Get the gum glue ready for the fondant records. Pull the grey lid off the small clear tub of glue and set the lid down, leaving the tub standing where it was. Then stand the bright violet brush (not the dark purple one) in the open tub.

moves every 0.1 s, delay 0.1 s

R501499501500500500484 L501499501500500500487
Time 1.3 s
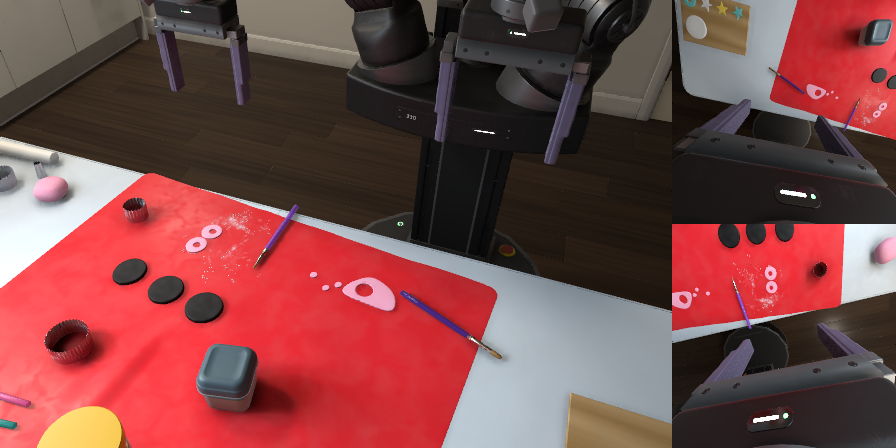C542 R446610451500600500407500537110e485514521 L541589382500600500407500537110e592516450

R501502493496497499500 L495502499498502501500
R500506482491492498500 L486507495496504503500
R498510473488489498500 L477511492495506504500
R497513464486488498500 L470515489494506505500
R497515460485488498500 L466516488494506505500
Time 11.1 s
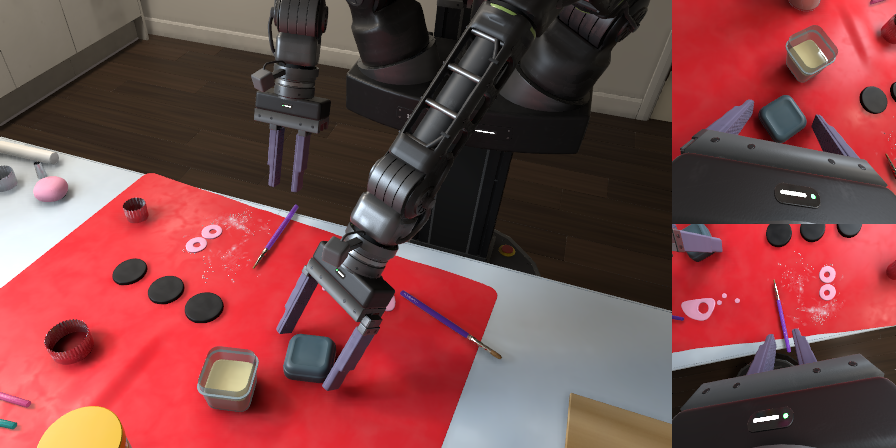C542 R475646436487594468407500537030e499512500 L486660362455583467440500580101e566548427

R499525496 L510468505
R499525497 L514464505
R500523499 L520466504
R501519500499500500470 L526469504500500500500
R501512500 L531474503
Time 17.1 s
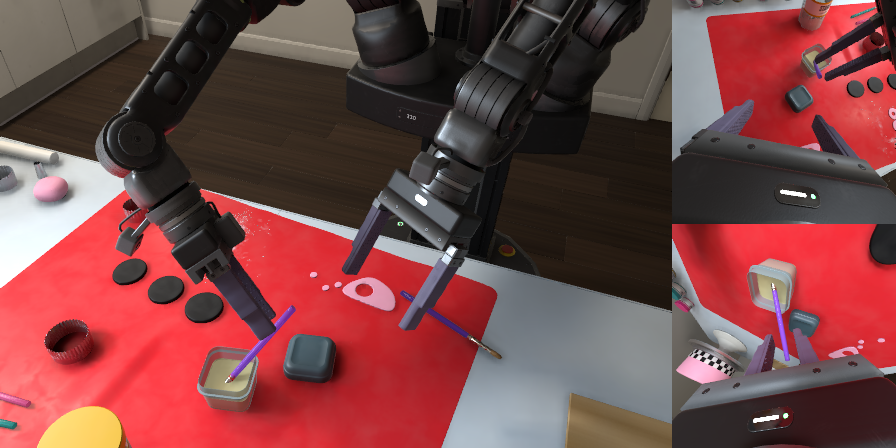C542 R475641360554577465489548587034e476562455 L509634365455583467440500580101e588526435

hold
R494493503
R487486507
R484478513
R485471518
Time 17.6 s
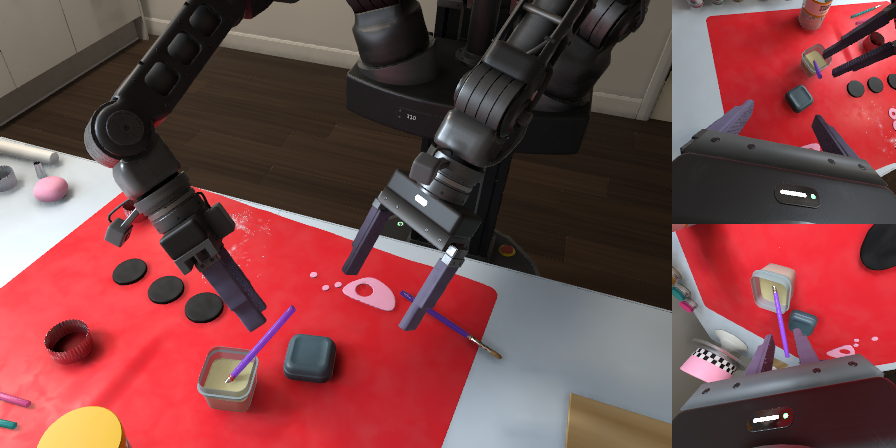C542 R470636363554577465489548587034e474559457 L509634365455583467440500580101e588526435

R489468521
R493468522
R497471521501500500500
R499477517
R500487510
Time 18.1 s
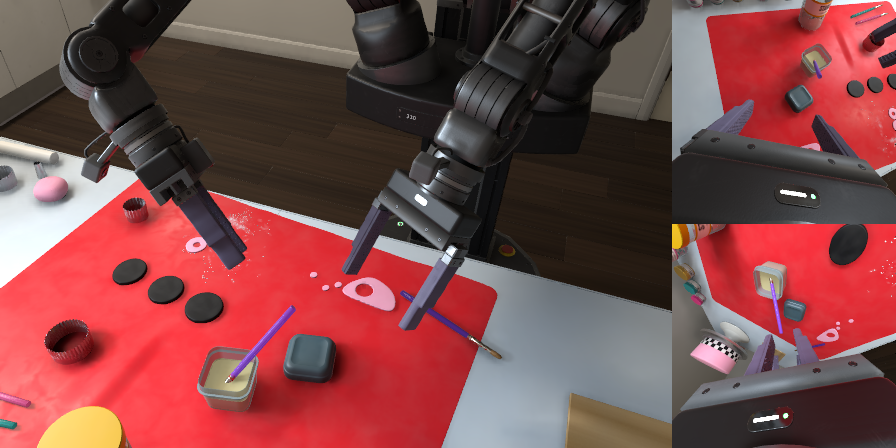C542 R466620373553577465489548587034e474545466 L509634365455583467440500580101e588526435

hold
R501499501
hold
hold
hold
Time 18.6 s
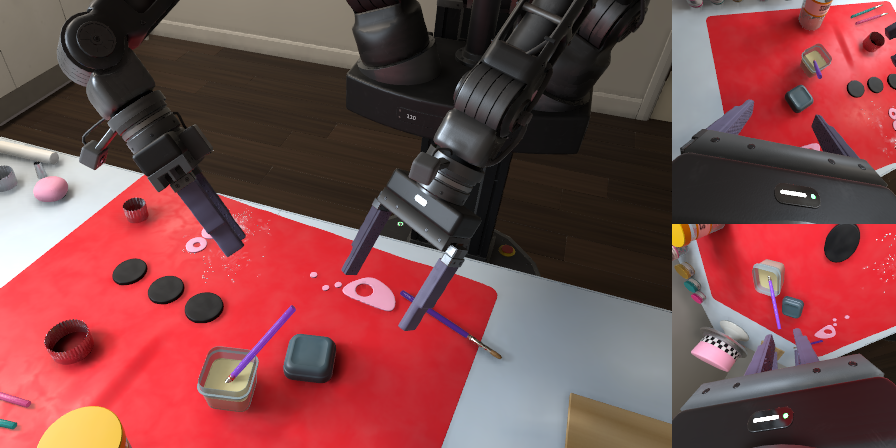C542 R466619374554577465489547588034e474544466 L509634365455583467440500580101e588526435

hold
hold
hold
hold
hold
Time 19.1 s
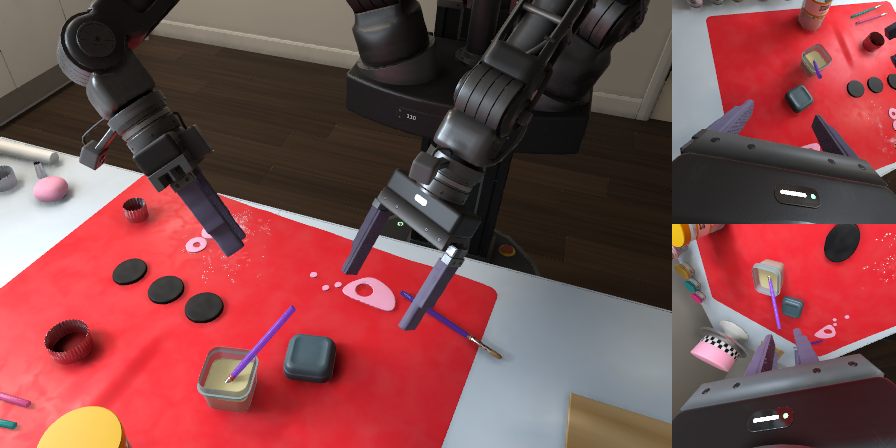C542 R466619374554577465489547588034e474544466 L509634365455583467440500580101e588526435

hold
hold
hold
hold
hold
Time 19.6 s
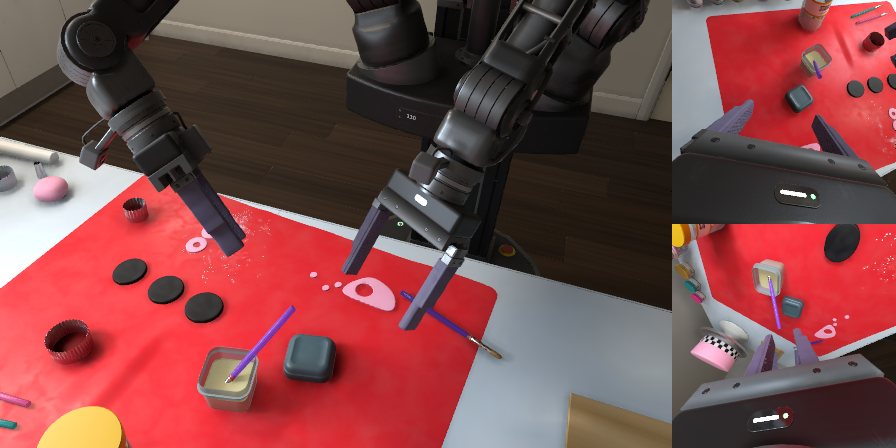C542 R466619374554577465489547588034e474544466 L509634365455583467440500580101e588526435

done
